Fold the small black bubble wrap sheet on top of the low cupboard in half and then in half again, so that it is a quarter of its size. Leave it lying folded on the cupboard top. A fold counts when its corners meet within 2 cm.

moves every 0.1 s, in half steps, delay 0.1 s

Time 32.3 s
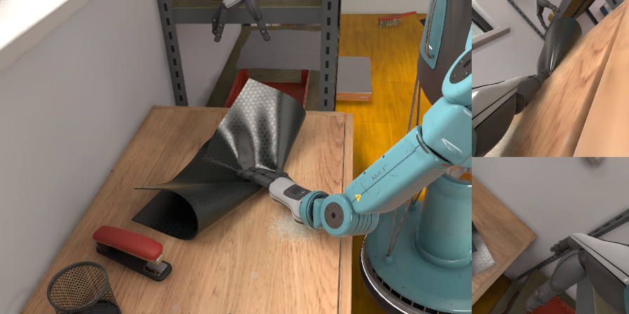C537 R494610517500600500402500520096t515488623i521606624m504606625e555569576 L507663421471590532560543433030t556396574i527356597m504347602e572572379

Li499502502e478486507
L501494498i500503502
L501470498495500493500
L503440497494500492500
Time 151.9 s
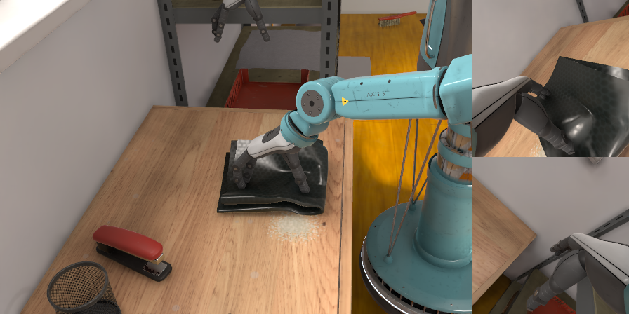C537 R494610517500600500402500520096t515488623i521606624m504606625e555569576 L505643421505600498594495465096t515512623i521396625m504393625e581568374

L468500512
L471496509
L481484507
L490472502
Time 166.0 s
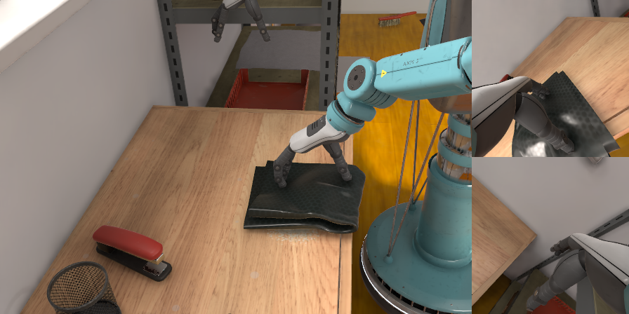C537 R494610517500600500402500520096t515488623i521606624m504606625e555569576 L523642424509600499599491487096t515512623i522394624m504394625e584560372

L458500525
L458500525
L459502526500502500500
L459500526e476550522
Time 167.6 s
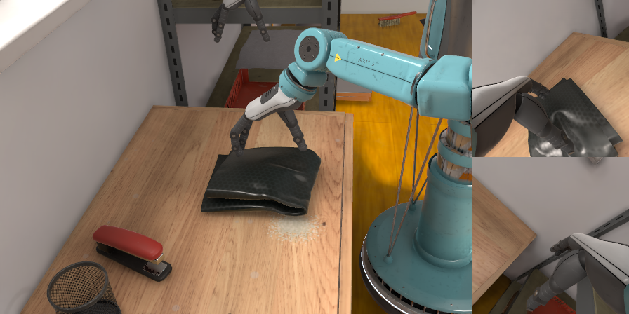C537 R494610517500600500402500520096t515488623i521606624m504606625e555569576 L506629432506600499598494483096t515512623i522394624m504394625e579571375

L508480481502504504500
L505490488
L501496496
hold
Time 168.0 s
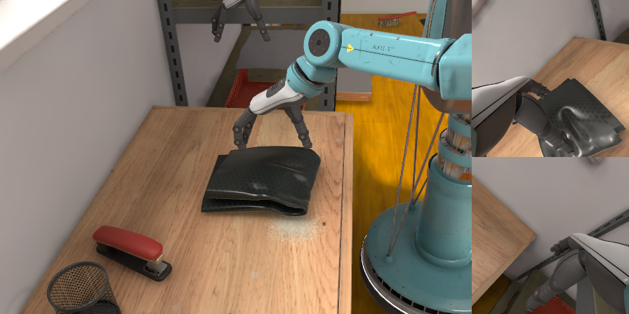C537 R494610517500600500402500520096t515488623i521606624m504606625e555569576 L508625429503600499598497481096t515512623i522394624m504394625e581565373

hold
hold
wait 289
L510502498500502503500t500491501i500509501m500505500
L520504496500504503500t500485501i500515501m500511500
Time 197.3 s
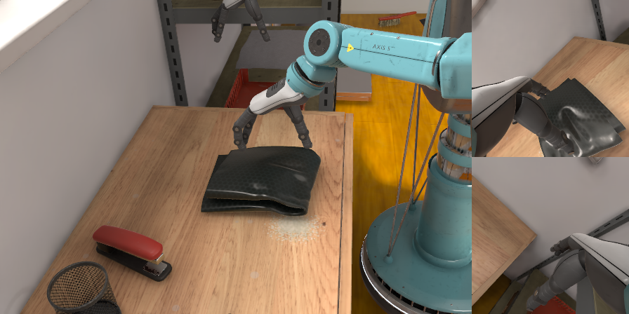C537 R494610517500600500402500520096t515488623i521606624m504606625e555569576 L508625429503600500598497480096t515511623i522396625m504395625e582563373

L524506494502506504500t500485501i500515501m500512500
L522506493502506504500t500487500i500512500m500512500
L524508494502506504500t500487500i500513500m500512500
L524510494502504504500t500493500i500511500m500512500
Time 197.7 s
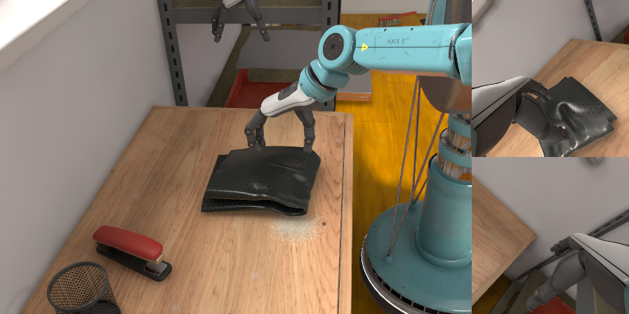C537 R494610517500600500402500520096t515488623i521606624m504606625e555569576 L513626427500600500597500476065t515492624i521415625m504410625e585554372

L521512494500504503500t500494500i500505500m500511500
L521512494500504503500t500496500i500503500m500505500
L520514496502502504500m500504500
L520514496i500504500m500501500
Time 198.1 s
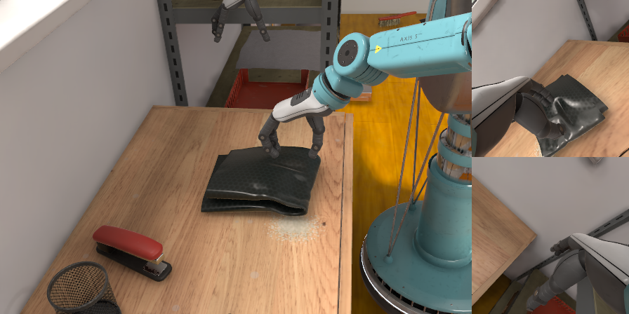C537 R494610517500600500402500520096t515488623i521606624m504606625e555569576 L517629426497600501596503474051t515486624i521421625m504420625e586548372

L520516496500500503500i500501500m500502500
L518516497500500503500t500496500i500503500
L515518497500500503500t500499500i500499500
L514520496500500503500
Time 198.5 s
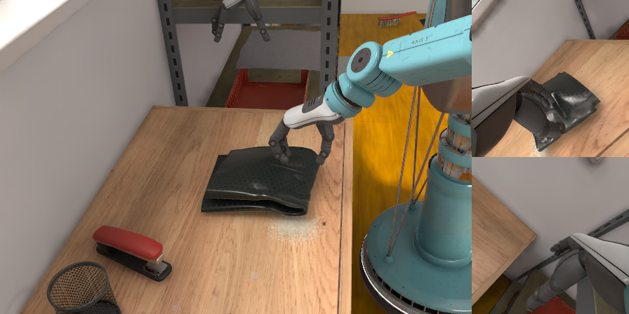C537 R494610517500600500402500520096t515488623i521606624m504606625e555569576 L521632426495600501596505474046t515483624i521424625m504422625e587547371

L513520498
L511522499502500501500t500501500
L507524498
L504524498
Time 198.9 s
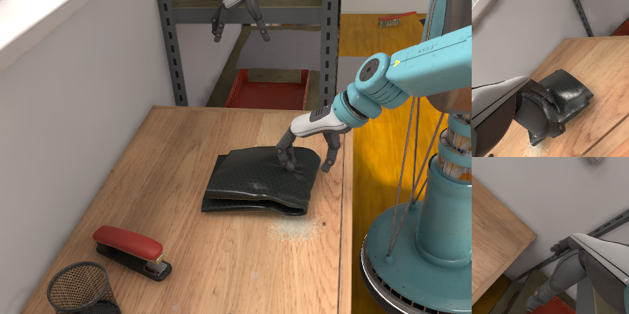C537 R494610517500600500402500520096t515488623i521606624m504606625e555569576 L523637425494600502596507474048t515484624i521422625m504422625e587549371

L503524500
L503524500
L500524500
L501522498
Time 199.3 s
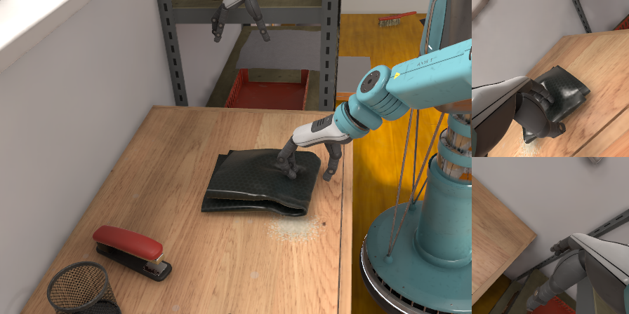C537 R494610517500600500402500520096t515488623i521606624m504606625e555569576 L524642425494600502596507474048t515485624i521422625m504422625e587553371

L515514495500500503500
L529506491500500506500
L540504487502500510500
L547504485502500513500
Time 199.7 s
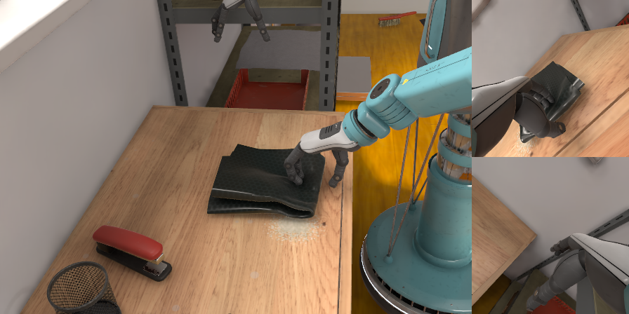C537 R494610517500600500402500520096t515488623i521606624m504606625e555569576 L529644423490599503596511474048t515485624i521422625m504422625e588550371

L551504483504500514500
L550506482505500515500
L547508482504500520500
L546510484506500524500
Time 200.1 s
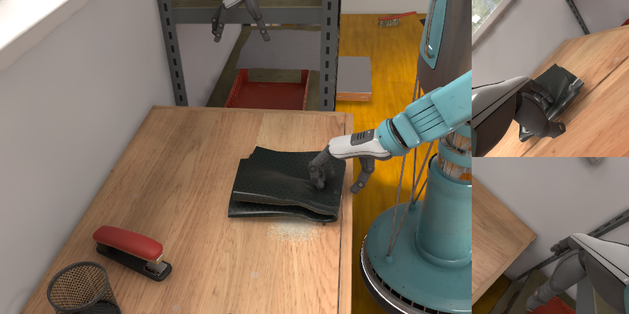C537 R494610517500600500402500520096t515488623i521606624m504606625e555569576 L539645420478597506594523475048t515485624i521422625m504422625e591547371

L541510485508500528500
L533510489508500531500
L525510492508500531500
L518512494508502531500
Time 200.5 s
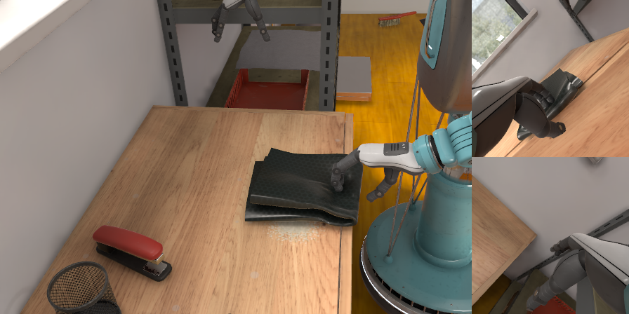C537 R494610517500600500402500520096t515488623i521606624m504606625e555569576 L545647417458590511587544477048t515485624i521422625m504422625e591552370

L514512496508502531500
L511512496508500531500
L507510498508500531500
L506510500508500528500
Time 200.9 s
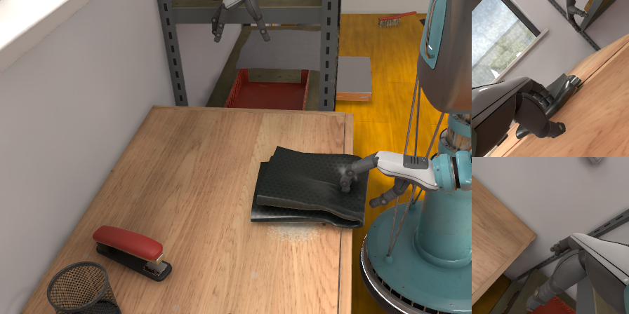C537 R494610517500600500402500520096t515488623i521606624m504606625e555569576 L547648417439577517574563479048t515485624i521422625m504422625e590564371

L504510498508500525500
L504508498504498520500
L501504498502498510500
L500502500502500504500
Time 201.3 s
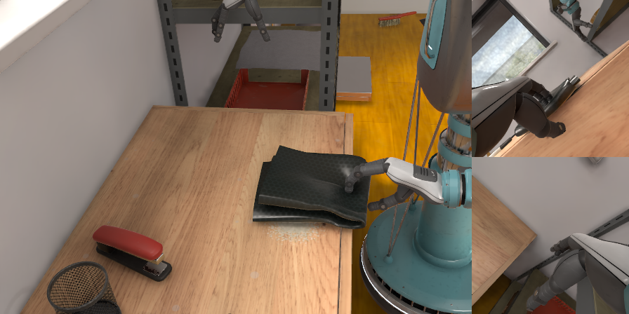C537 R494610517500600500402500520096t515488623i521606624m504606625e555569576 L547649417429567520565574482048t515485624i521422625m504422625e590572372

hold
hold
L497498500t500497500i500503500m500503500
L497496500t500495500i500505500m500505500
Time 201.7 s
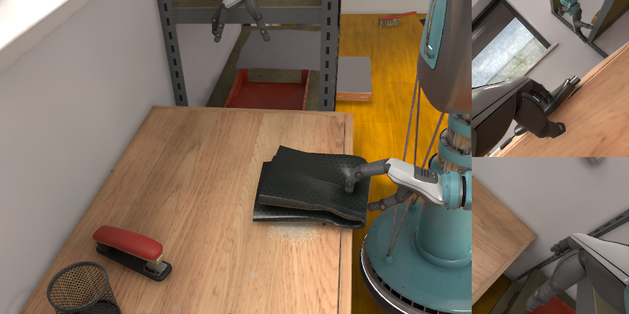C537 R494610517500600500402500520096t515488623i521606624m504606625e555569576 L547649417428567520564574483047t515484624i521422625m504422625e590572372

L497494500i500505500m500505500
L497494500t500496500i500505500m500505500
L496494502t500496500i500505500m500505500
L496496502t500496500i500505500m500505500
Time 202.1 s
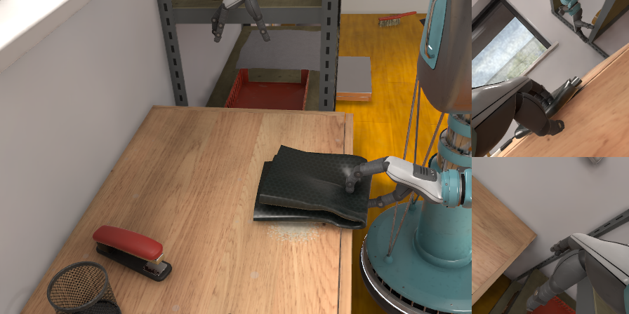C537 R494610517500600500402500520096t515488623i521606624m504606625e555569576 L547648417428567520565574483036t515479624i521429625m504428625e590571372

L497496500t500496500i500505500m500505500
L497496500t500496500i500505500m500505500
L497494500t500496500i500505500m500505500
L497494500t500496500i500506500m500505500
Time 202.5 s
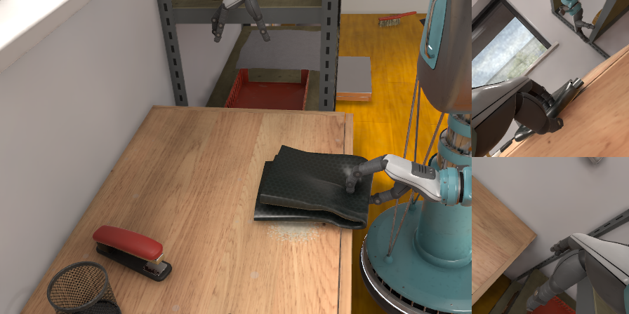C537 R494610517500600500402500520096t515488623i521606624m504606625e555569576 L546647417428567520565574483025t515475624i521435626m504434626e590570372

L497494500t500495500i500506500m500505500
L496496502t500495500i500506500m500505500
L496496502t500495500i500506500m500506500
L499496502t500495500m500505500
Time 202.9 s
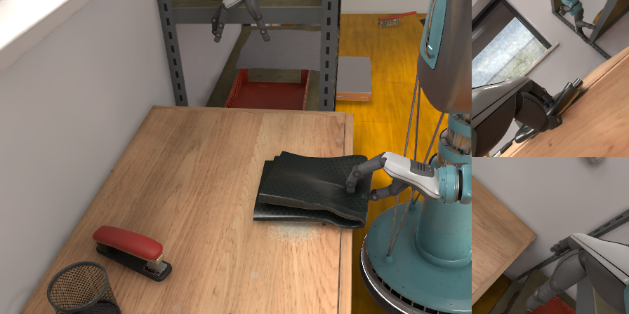C537 R494610517500600500402500520096t515488623i521606624m504606625e555569576 L545646417428567520565574483015t516470625i521441626m504440626e590569372

Lt500494500
L500498500t500494499
Li499506499m500503499
Lt500493498i499508498m500504498
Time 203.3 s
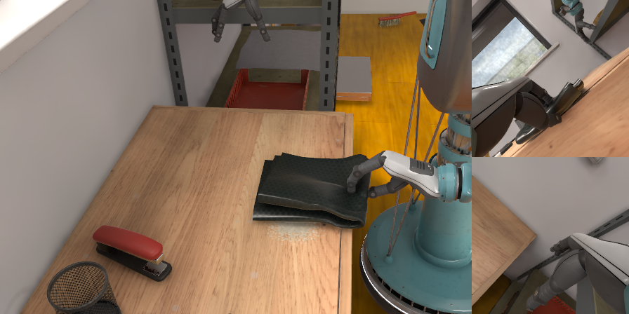C537 R494610517500600500402500520096t515488623i521606624m504606625e555569576 L545646418428567520565574483010t515467625i521443626m504442626e590569372

hold
Lm500504499
hold
hold
Lt501493498i500506498
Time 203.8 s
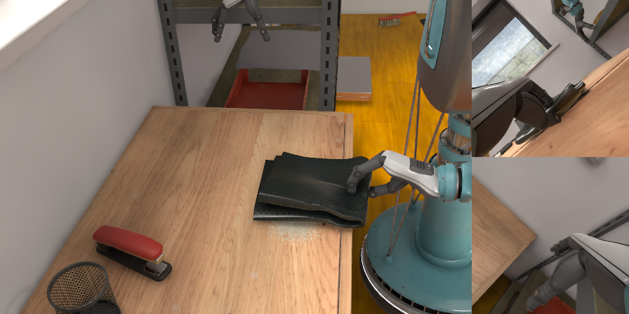C537 R494610517500600500402500520096t515488623i521606624m504606625e555569576 L545646418428567520564574483008t515467625i521444626m504444626e590569372

L498496499498500499500t500494499
L497484497t500495499i500505499
L492466494498500496500
L487450491498500493500
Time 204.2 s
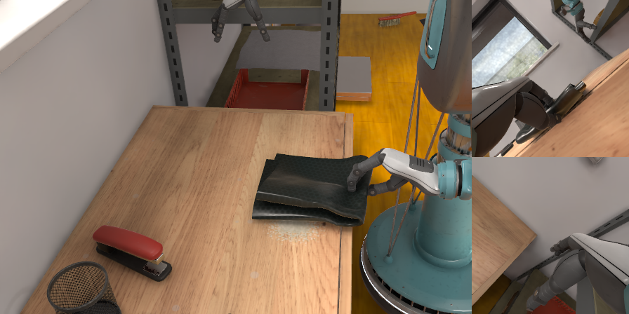C537 R494610517500600500402500520096t515488623i521606624m504606625e555569576 L545642417429568519566573482008t515467625i522445626m504444626e590564371

L482438487498500490500
L478434486498500487500t500495499
L473434485496500486500
L472436484496500486500
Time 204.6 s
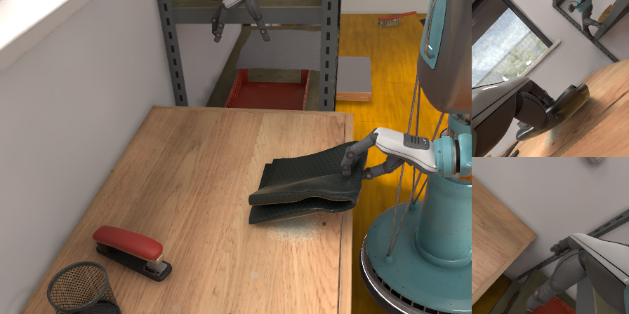C537 R494610517500600500402500520096t515488623i521606624m504606625e555569576 L540629414436574518572567480008t515468625i522445626m504444626e592545371

L469438481496500483500
L465440483496500483500e527408521
L463444484494500482500
L465452483494500482500t501495499
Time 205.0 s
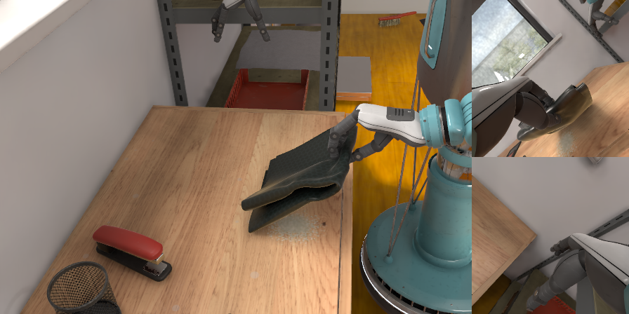C537 R494610517500600500402500520096t515488623i521606624m504606625e555569576 L533616410447584514581555478008t515468625i522445626m504444626e597526375

L469460484496500483500
L476470488498500487500
L484480491498500493500
L491490495498500496500
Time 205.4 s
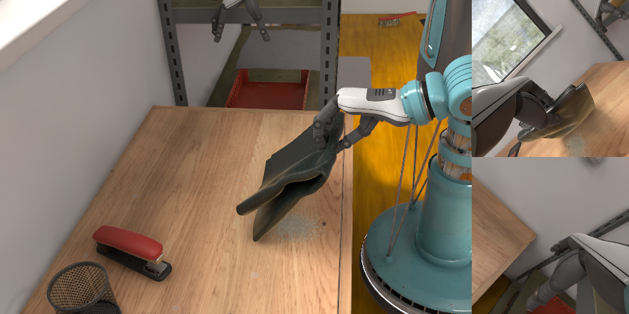C537 R494610517500600500402500520096t515488623i521606624m504606625e555569576 L529611408454588513585548477008t515468625i522445626m504444626e599517379

hold
hold
hold
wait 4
L494492498494502495500
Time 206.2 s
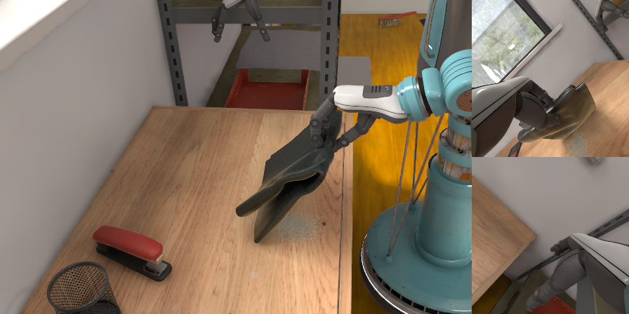C537 R494610517500600500402500520096t515488623i521606624m504606625e555569576 L528610407455588512585547477008t515468625i522445626m504444626e599516380

L487484497488506490500
L480474496482510484500e509464523
L475468492477510481500e515466523
L474466491473512479500e518472518
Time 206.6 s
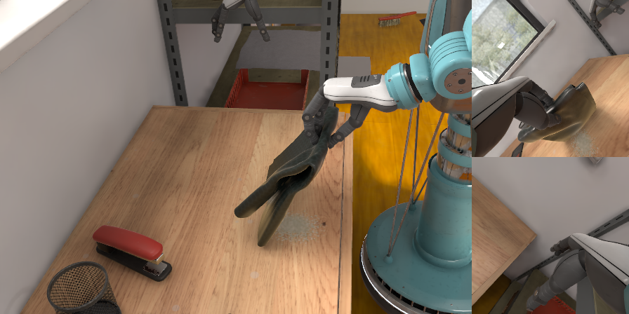C537 R494610517500600500402500520096t515488623i521606624m504606625e555569576 L525606406465594503588534467008t515468625i522445626m504444626e601510384

L474468491472516481500e512482513
L474472491472518481500e501486511
L475480492470518482500e487486512
L478486492470520485500e476486513
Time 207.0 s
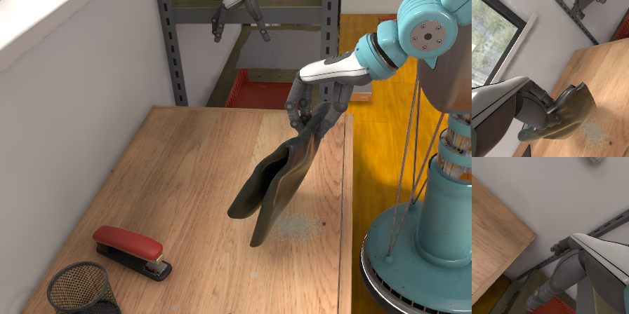C537 R494610517500600500402500520096t515488623i521606624m504606625e555569576 L520600403478597486586513451008t515468625i522445626m504445626e601507387

L480492493474524488500e471488512
L478494492474524488500e472496505
L480496493475526489500e474504499
L481498492475526489500e478512495
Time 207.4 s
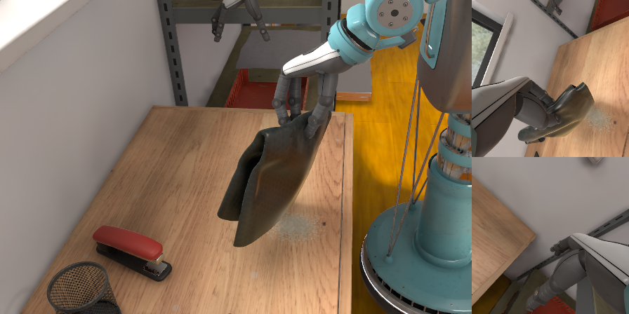C537 R494610517500600500402500520096t515488623i521606624m504606625e555569576 L515598401483594471576494436008t515468625i522445626m504445626e595506388

L482498493477528491500e482516490
L484498494477530491500e483522486
L487498494477530491500
L488500495479530490500
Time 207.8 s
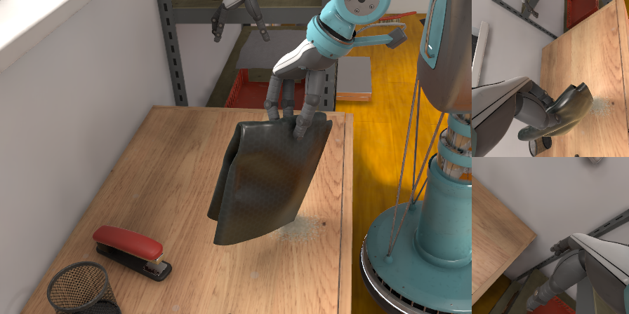C537 R494610517500600500402500520096t515488623i521606624m504606625e555569576 L512598399482589459560477423008t515468625i521445626m504445626e591509386

L491500498481530492500
L496500499480530493500
L500500500480532496500
L502500501480532499500
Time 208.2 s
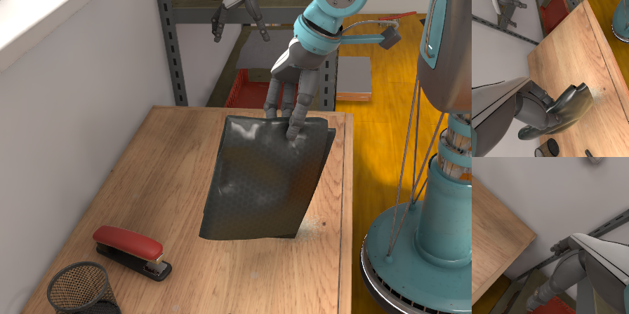C537 R494610518500600500402500520096t515488623i521606624m504606625e555569576 L511598399475583450538461416008t516468625i521445626m504445626e589511385

L504502501482534503500
L504502501482534506500
L504502501484534507500
L503502500485534505500
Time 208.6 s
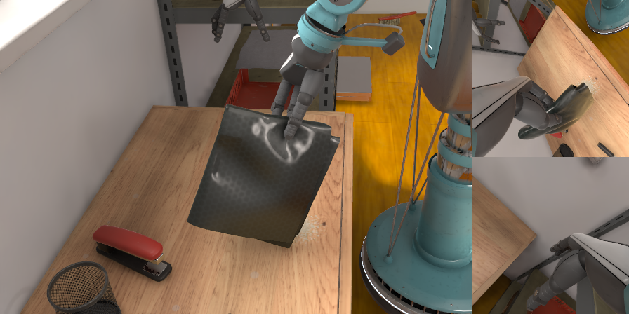C537 R494610517500600500402500520096t515488623i521606624m504606625e555569576 L511598399461576448520452415008t516468625i521445626m504445626e590511385

L503502500485534505500
L503502500483534504500
L503502500483534504500
L504502498483534504500
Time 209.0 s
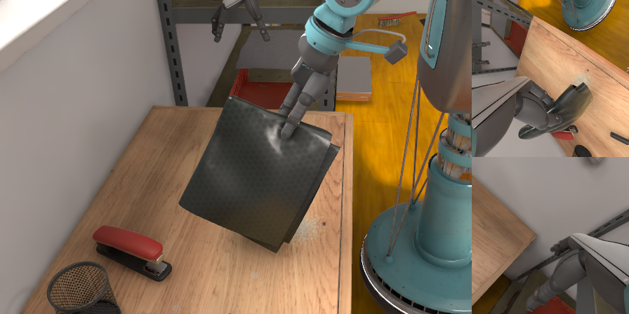C537 R494610517500600500402500520096t515488623i521606624m504606625e555569576 L511598399446569451501443418008t516468625i521446626m504445626e592513383

L504500498483534504500
L504502498483532504500
L501502498483532504500
L503502497482534503500
